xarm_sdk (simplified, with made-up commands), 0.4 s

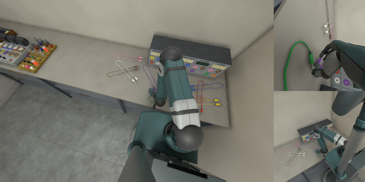R 415 131 879, 44 -28 -85, 55 84 1, 14, tips 17 27 106, 17 67 108, 7 44 74. Base. Camera -3 189 1778, 40 11 -91, 26 -96 0
arm.set_servo_cartesian([414.7, 130.5, 878.5, 179.6, 31.7, 146.8])
arm.set_gripper_position(123)
arm.move_thumb(17.3, 26.7, 106.5)
arm.move_index(17.3, 67.3, 107.5)
arm.move_middle(6.7, 44.0, 74.0)
base.move(0.0, 0.0, 0.0)

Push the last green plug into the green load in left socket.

arm.set_servo_cartesian([412.2, 132.0, 855.7, 180.0, 35.7, 150.8])
arm.set_gripper_position(122)
arm.move_index(16.9, 66.8, 107.4)
arm.move_middle(6.6, 43.3, 73.4)
base.move(0.1, 0.0, 0.0)
